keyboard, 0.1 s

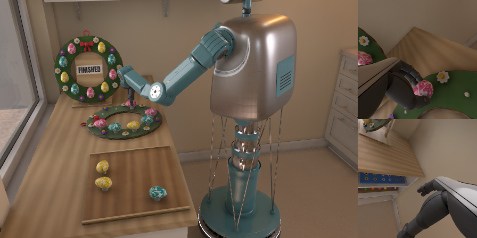R 125 517 1810, 0 100 0, -77 0 64, 96, tips 15 -12 123, 21 106 124, 4 106 125. L -265 667 1566, 0 100 0, 18 0 -98, 34, tips 15 -19 124, 24 -68 125, 7 -67 126. Base. Camera 719, 0 44 90, 100 1 0

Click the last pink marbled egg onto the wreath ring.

L> r1 z2 thumb 0 1 0 index 0 -1 0 middle 0 -1 0
